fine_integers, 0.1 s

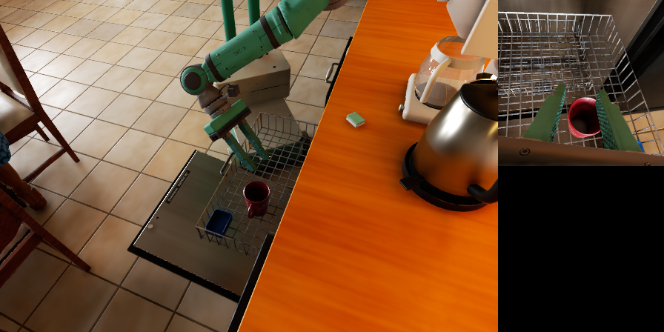R 646 -209 205, 60 40 -69, 60 -80 6, 44. Camera 1194 -329 878, -62 11 -78, 25 96 -7
64599,-20898,20530,-25725,-8902,-11216,4367

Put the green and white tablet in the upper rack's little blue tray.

64292,-19879,25896,-26638,-8396,-9992,4367
